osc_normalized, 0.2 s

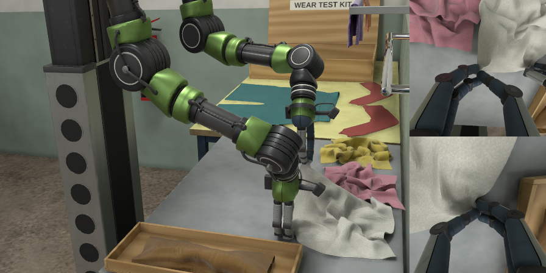R 455 -190 814, 0 0 -100, 0 -100 0, 0, tips 0 -5 140, 12 7 143, -12 7 144. L 469 -7 921, 5 0 -100, -1 -100 0, 0, tips 0 7 145, 12 -6 147, -12 3 145. Base. Camera 628 -1185 1405, -32 89 -34, 95 32 -5

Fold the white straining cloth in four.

[-0.001, 0.000, 0.020, 0.000, 0.000, 0.000, 1.00, 0.000, 0.011, -0.003, 0.000, -0.010, -0.002, 0.000, -0.015, -0.005, -0.005, 0.004, 0.002, 0.000, 0.000, 0.000, 1.00, 0.000, 0.000, 0.000, 0.000, 0.000, 0.000, 0.000, 0.000, 0.000, 0.000, 0.000, 0.000]
